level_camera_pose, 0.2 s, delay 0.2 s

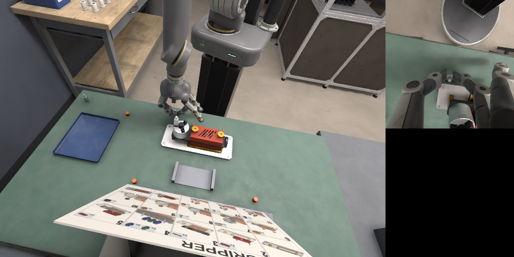R -22 596 522, 0 100 0, 100 0 -5, 8, tips 0 -18 175, 30 107 171, 0 14 177, -30 111 168. Base. Camera 641, 7 80 59, 100 -9 0
R494649380500600500600500495008t500500500i500500500m500500500r500500500 B500500500

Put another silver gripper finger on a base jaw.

R497632371501600500600499506000t500513495i500501498m500480491r500487507
